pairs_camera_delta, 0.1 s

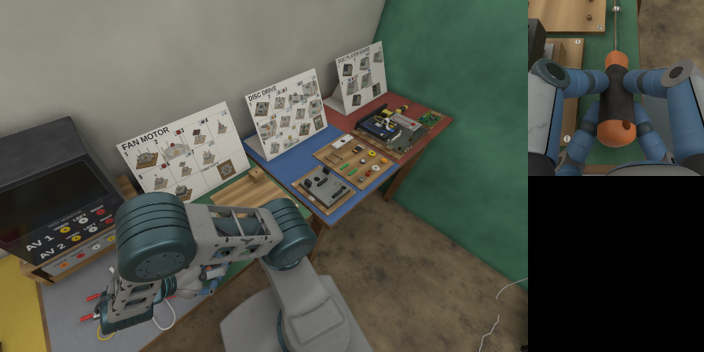R -137 271 704, 60 5 80, 11 98 -14, 30, tips 0 -23 156, 23 0 156, 0 26 158, -24 0 157. Base. Camera 1562, 0 -66 -75

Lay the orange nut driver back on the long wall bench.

position x=-4 y=+14 z=+11 rotation rx=-0.7 ry=-0.4 rz=+0.6 grip=-15 thumb thumb_x=+0 thumb_y=+1 thumb_z=+0 index index_x=-1 index_y=-1 index_z=+0 middle middle_x=-2 middle_y=-7 middle_z=-3 ring ring_x=+4 ring_y=+0 ring_z=-2 | base forward=+0 left=+0 turn_left=+0.0
